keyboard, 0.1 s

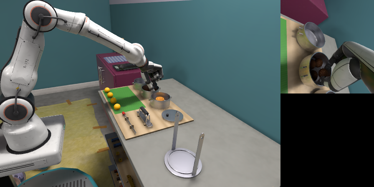R 88 446 957, 34 94 -8, 35 -4 94, 11, tips 21 43 177, 22 89 178, 10 63 91, -15 59 82, -31 58 74. Base. Camera 508, 0 45 89, 100 0 0

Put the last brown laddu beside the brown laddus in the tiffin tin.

> f1 x2 thumb 0 -3 0 index 0 3 1
